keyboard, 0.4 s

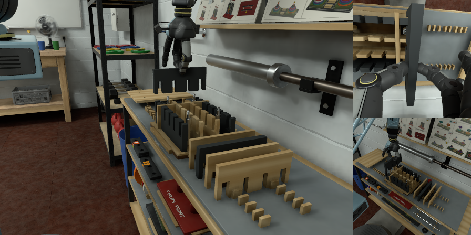R 16 141 972, -3 100 9, -36 -9 93, 11, tips 0 -17 175, 30 95 176, 0 17 177, -30 103 173. Camera 389, 0 33 94, 100 -1 0

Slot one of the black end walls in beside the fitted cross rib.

> a3 f24 w9 x11
